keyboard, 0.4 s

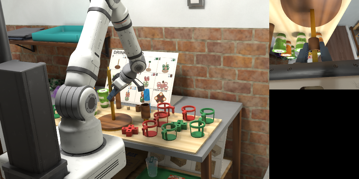R -153 564 1582, -60 75 27, -41 0 -91, 27. Camera 714, -3 32 95, 100 8 0

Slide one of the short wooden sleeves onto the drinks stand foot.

> f58 x5
